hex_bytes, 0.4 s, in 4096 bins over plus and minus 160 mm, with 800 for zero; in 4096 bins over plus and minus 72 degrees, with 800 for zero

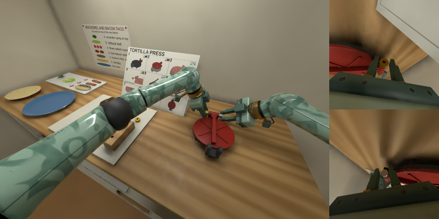R 276 366 394, -50 69 52, -30 43 -86, 26. L 196 362 420, 51 86 4, 32 -23 92, 31. Base. Head 11 40. Camera 405, 0 64 77, 100 0 0

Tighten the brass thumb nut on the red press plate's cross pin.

7FB8008008B8802763C467F680280E8787FB7B9B88800800800800800
